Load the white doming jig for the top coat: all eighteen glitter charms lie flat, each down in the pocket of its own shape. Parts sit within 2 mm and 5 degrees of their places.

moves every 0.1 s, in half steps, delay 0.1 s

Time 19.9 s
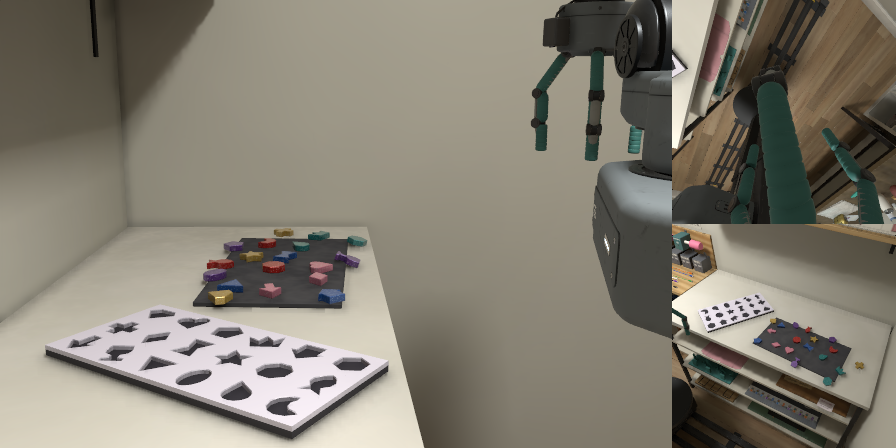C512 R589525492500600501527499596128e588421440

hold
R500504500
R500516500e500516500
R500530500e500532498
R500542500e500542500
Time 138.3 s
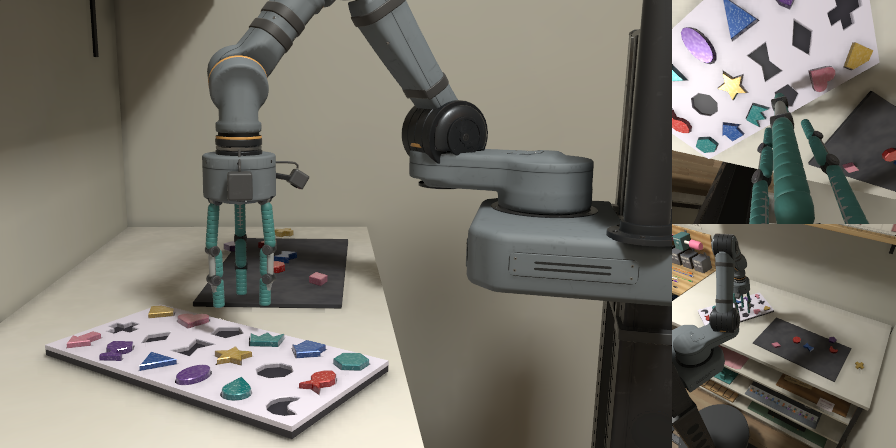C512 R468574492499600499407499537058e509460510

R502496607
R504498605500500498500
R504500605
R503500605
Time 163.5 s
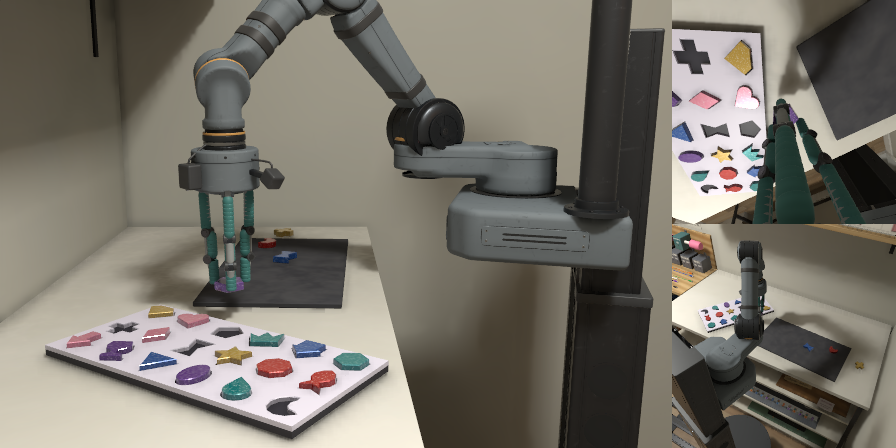C512 R461575508500600500480500598039e502464530

R509508418500492500500
R506510440500494500500
R503516468
R502520490
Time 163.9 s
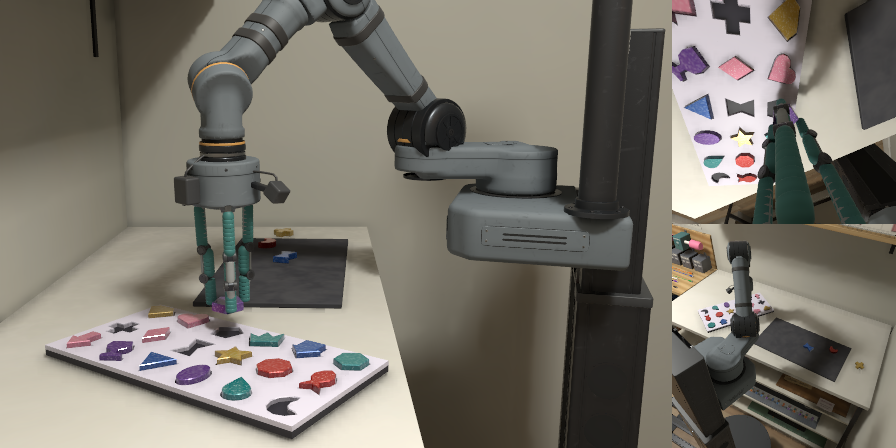C512 R463577490500600501474499597039e501468518

R500518500
R500512502
hold
hold
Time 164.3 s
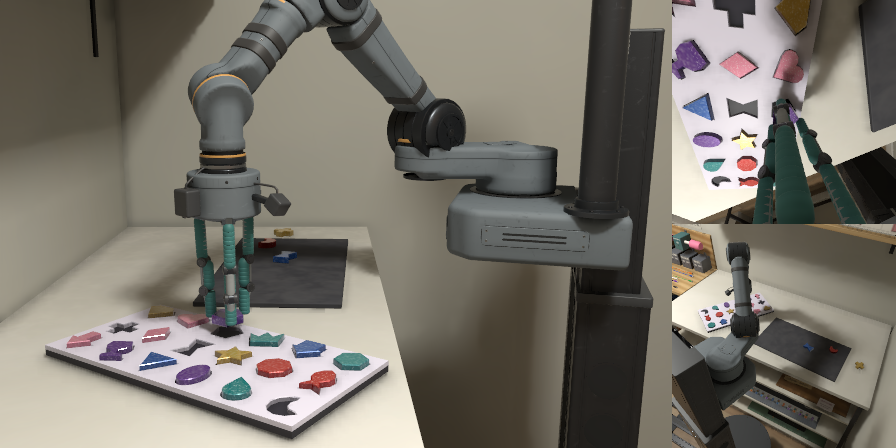C512 R463581488500600500474500597039e500470516

hold
hold
R500508500
R500516500498502502500
R498518500
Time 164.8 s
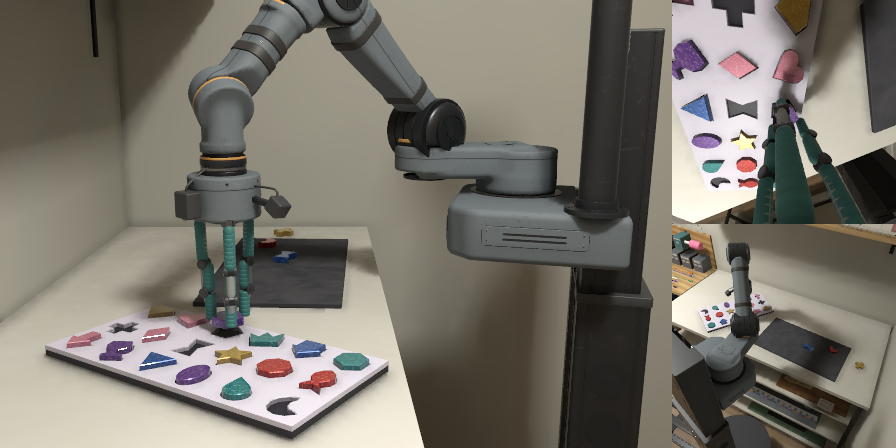C512 R464582488500600500474500597039e500470516

R500516500
R500514500
R500510500
hold
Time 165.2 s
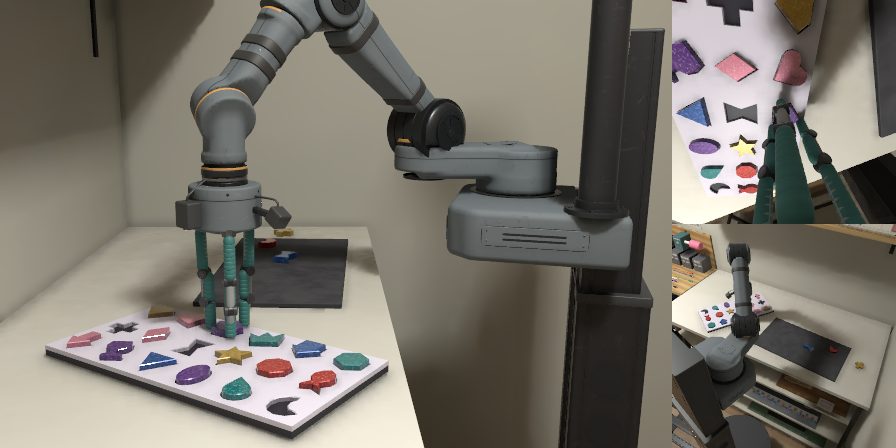C512 R463585488499600499475501597039e499471516

R500502500
hold
hold
R500500500500500500510
R500500500500500500508
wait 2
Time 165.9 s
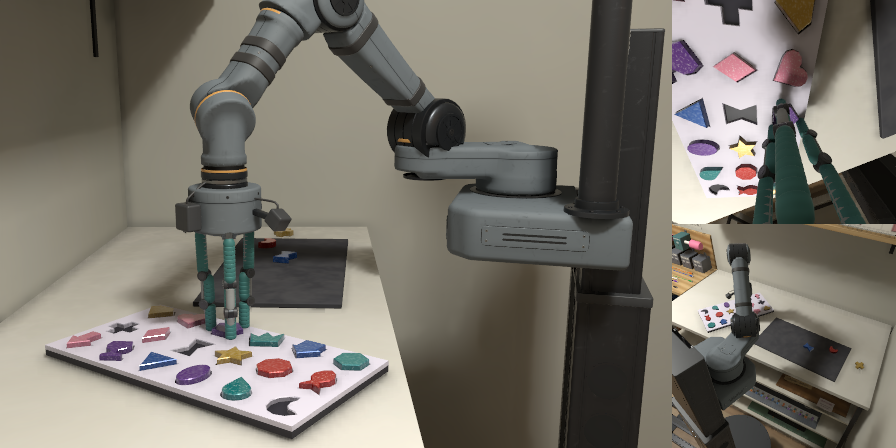C512 R463586488499600499475501597039e499472516

hold
hold
hold
hold
R500484500500500500507
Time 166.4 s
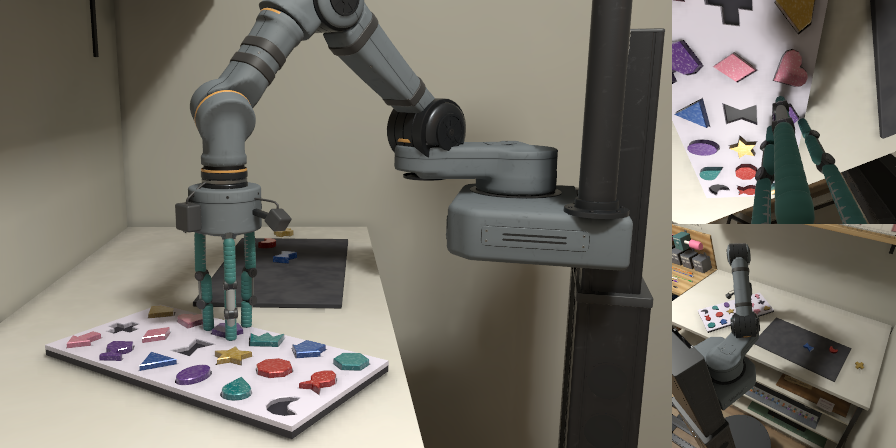C512 R463586488499600499475501597047e499472516

R501468504
R502462529
R502468558
R501474584500498500500
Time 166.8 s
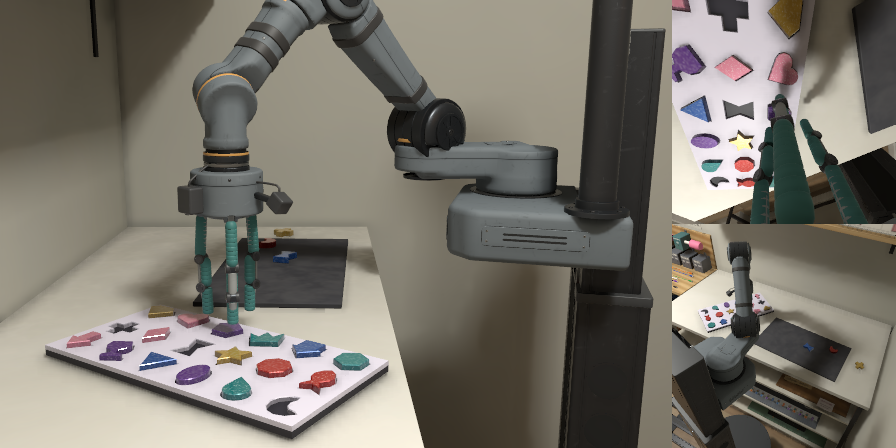C512 R464579492499600499475501597054e501468519

R503480603
R504486609
R505490611502498498500
R503492611
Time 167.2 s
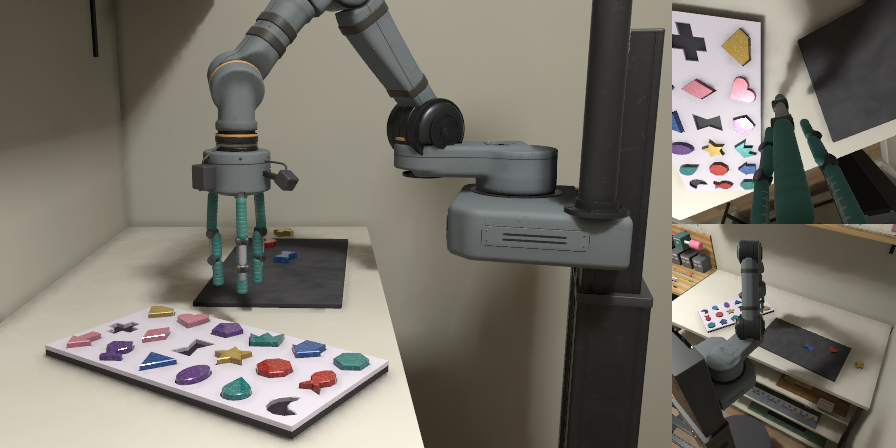C512 R464575514498600499474501596054e504462534

R503494611
R503496611500500498500
R503498611500498498500
R503498611
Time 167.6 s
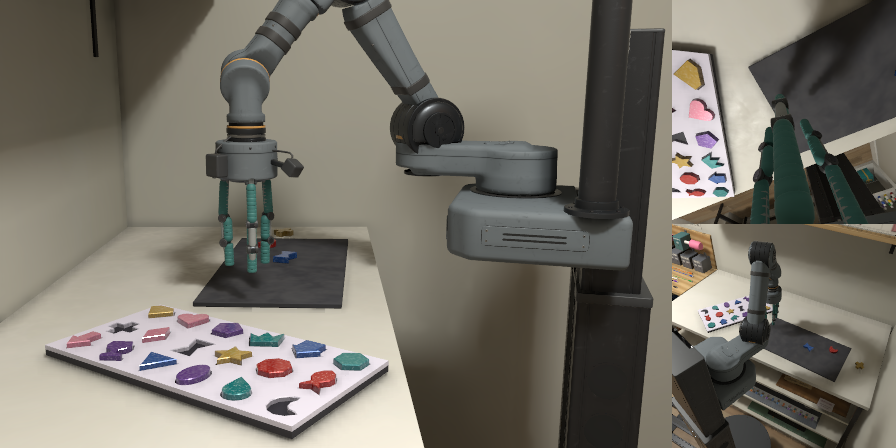C512 R465574538499600499473501596054e506459549

R503498611
R504498609
R503500611500498500500
R503500611
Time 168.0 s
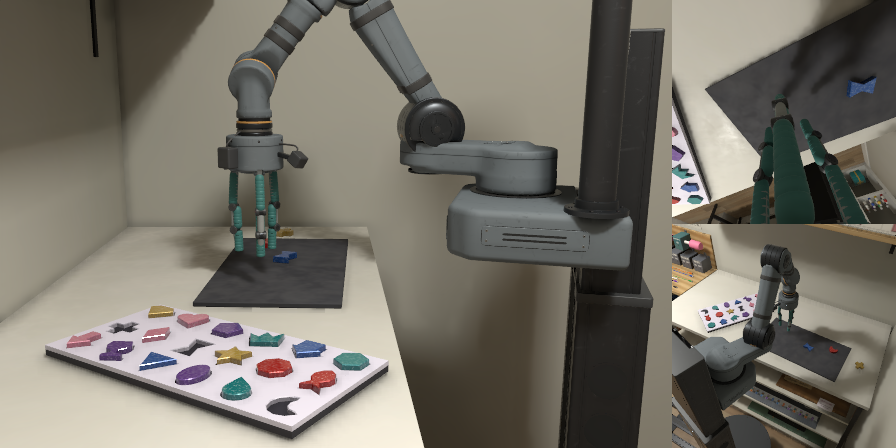C512 R466574562499600499472501596054e508458564

R503500611
R502502609502498500500
R501502611
R503502611
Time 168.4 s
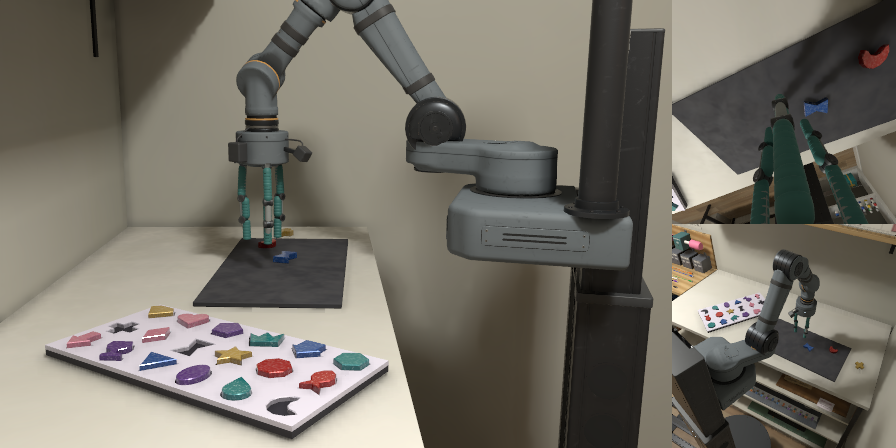C512 R467574587500600499470501595054e510460578

R503502611
R503504611502498500500
R503504611
R503504611
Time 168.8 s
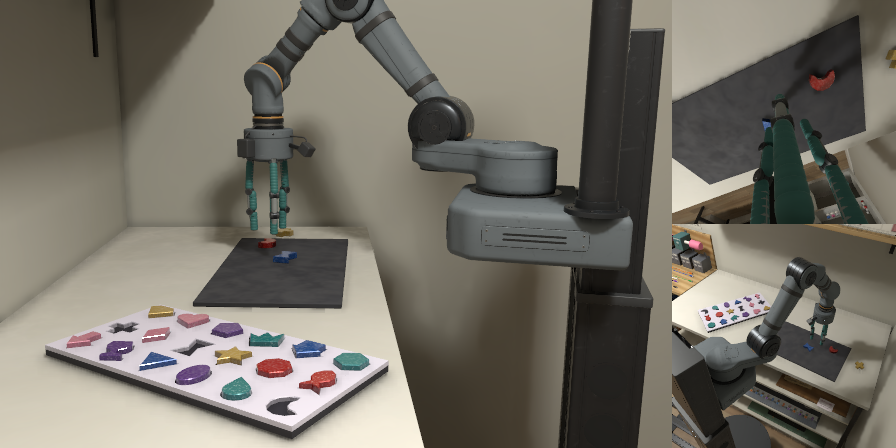C512 R468575611500600499469501595054e510463592

R501504611
R501506611500498500500
R501506611
R503506611502498500500
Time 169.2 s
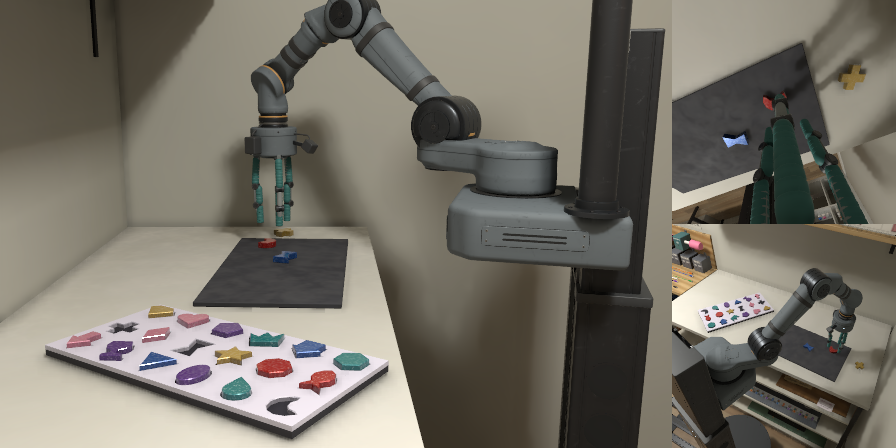C512 R468576635500600499468501595054e510470606

R501508611
R502508607
R502510598502498502500
R501510582
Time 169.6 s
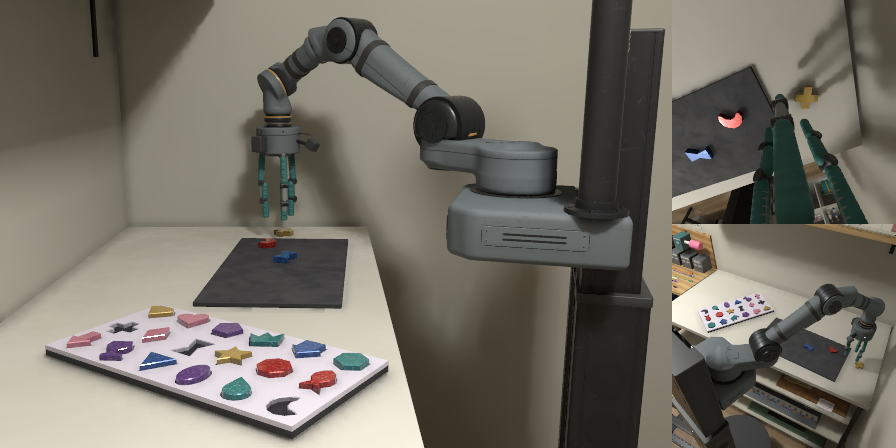C512 R469577658501600499467501594054e510481620

R499512561
R497516534
R498520512
R498518502
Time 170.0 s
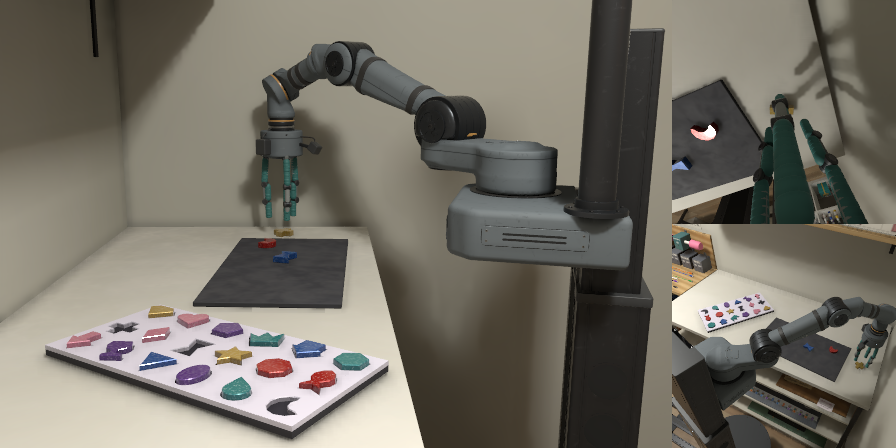C512 R470581669500600499467501594054e509492628

R498512500
hold
hold
hold
R500516500
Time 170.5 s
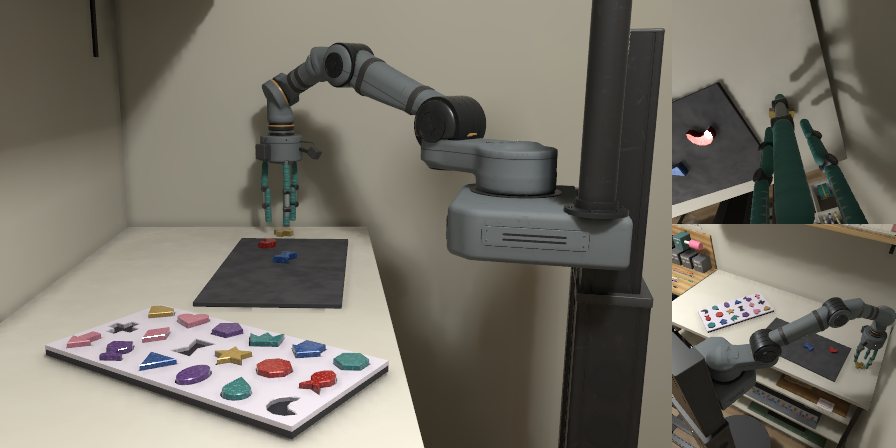C512 R469583669500600500467500594054e509493628

R500532502500498500500
R500532502
R500518500500500500480
R500508500
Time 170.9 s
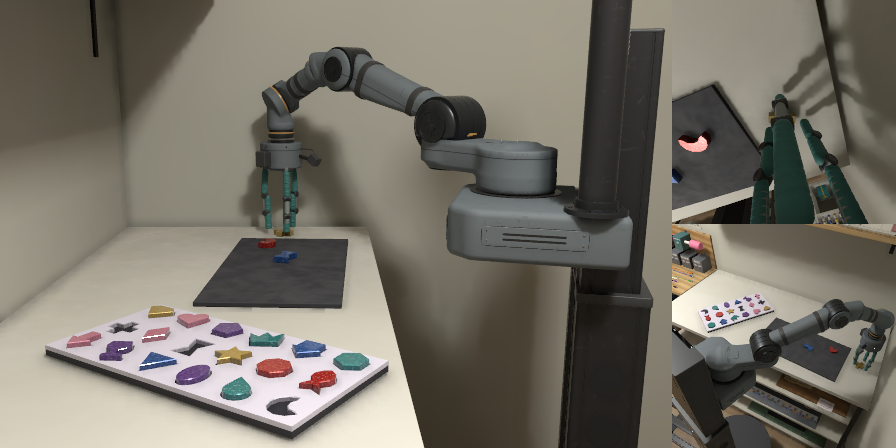C512 R469588669500600500466500594054e508496629

R500504500
hold
hold
R500486500500500500490
